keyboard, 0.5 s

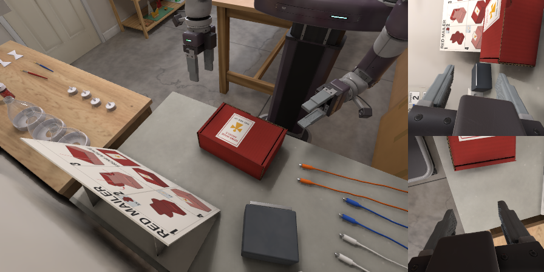R -42 412 548, -3 98 -19, -54 -18 -82, 70. L 252 481 406, -85 16 -50, 14 99 7, 70. Base. Camera 615, -7 80 59, 100 8 0

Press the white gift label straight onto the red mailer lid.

R> a1 w1 L> d9 r3 s6
